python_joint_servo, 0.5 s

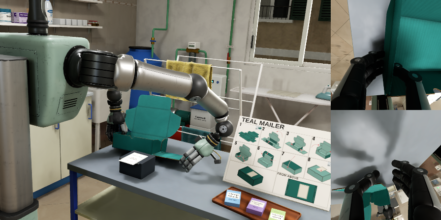R joints 80 37 -121 42 -68 58 -78, 547 -348 48, -23 57 -78, -96 1 29, 29, tips 0 -24 145, 23 22 147, 0 23 147, -23 22 147. L joints 93 12 -124 69 -52 22 -116, 601 71 61, -7 -16 -98, 5 -99 16, 4, tips 0 11 143, 23 -10 146, 0 -10 145, -23 -11 145. Torso joints 838. Base. Camera -708 -869 639, 86 44 -25, 47 -88 5
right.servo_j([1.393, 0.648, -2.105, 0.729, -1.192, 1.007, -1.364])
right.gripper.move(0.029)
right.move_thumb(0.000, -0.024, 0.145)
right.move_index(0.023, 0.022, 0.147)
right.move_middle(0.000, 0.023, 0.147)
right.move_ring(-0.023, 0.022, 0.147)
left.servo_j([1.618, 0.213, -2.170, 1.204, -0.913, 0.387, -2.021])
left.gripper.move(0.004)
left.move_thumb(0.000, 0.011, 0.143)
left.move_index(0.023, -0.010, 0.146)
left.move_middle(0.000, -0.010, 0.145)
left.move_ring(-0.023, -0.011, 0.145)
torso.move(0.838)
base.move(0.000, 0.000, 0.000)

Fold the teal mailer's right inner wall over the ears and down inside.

right.servo_j([1.346, 0.647, -1.970, 0.784, -1.179, 0.874, -1.329])
right.gripper.move(0.030)
right.move_thumb(0.000, -0.024, 0.146)
right.move_ring(-0.023, 0.023, 0.147)
left.servo_j([1.618, 0.231, -2.164, 1.242, -0.896, 0.345, -2.009])
left.gripper.move(0.000)
left.move_thumb(0.000, -0.009, 0.132)
left.move_index(0.023, 0.001, 0.142)
left.move_middle(0.000, 0.000, 0.141)
left.move_ring(-0.023, -0.002, 0.141)
